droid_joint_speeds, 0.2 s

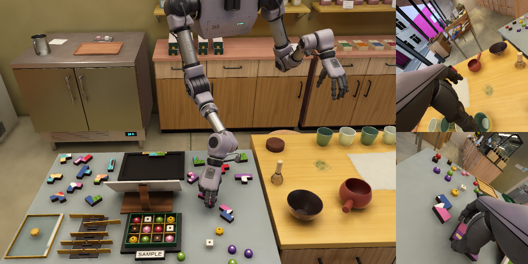R joints 21 -6 50 -40 -49 64, 574 -277 29, 0 0 -100, 75 -66 0, 47, tips 15 15 125, 23 75 125, 5 79 126, -12 42 59, -28 39 53. L joints -1 22 137 17 -97 16, 419 321 311, 0 0 -100, -100 0 0, 96, tips 15 12 123, 26 -105 124, 5 -106 125, -16 -106 122, -40 -102 103. Torso joints 607. Base. Camera 1367 -635 953, -77 29 -57, 36 93 -1

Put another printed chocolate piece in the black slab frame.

[-0.05, -0.02, 0.24, 0.08, -0.15, -0.15, 0.39, 0.000, -0.022, 0.000, 0.006, 0.033, 0.000, 0.000, 0.019, 0.000, 0.000, -0.005, 0.018, -0.002, -0.001, 0.011, 0.00, 0.00, 0.00, 0.00, 0.00, 0.00, 0.00, 0.000, 0.000, 0.000, 0.000, 0.000, 0.000, 0.000, 0.000, 0.000, 0.000, 0.000, 0.000, 0.000, 0.000, 0.000, 0.000, 0.000, 0.000, 0.00]
